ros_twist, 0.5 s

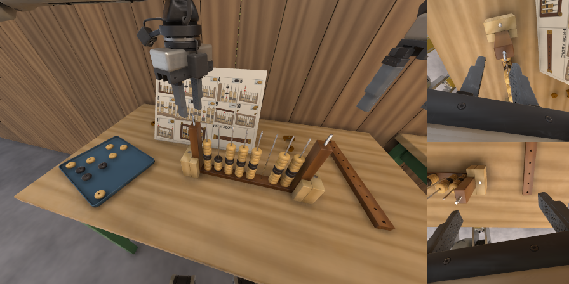R 370 -330 286, 0 0 -100, 0 -100 0, 110. L 429 62 242, 0 0 -100, 78 -62 0, 36. Base. Head 1 41. Camera 125 2 401, 76 1 -66, 2 -100 0

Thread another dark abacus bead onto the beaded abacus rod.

right_twist: {linear: {x: 0.000, y: 0.000, z: 0.000}, angular: {x: 0.00, y: 0.00, z: 0.00}}
right_gripper: {position: 0.110}
left_twist: {linear: {x: 0.007, y: 0.216, z: -0.083}, angular: {x: 0.00, y: 0.00, z: 0.00}}
left_gripper: {position: 0.036}
cmd_vel: {linear: {x: 0.000, y: 0.000}, angular: {z: 0.000}}
head: {pan: 0.00, tilt: 0.00}
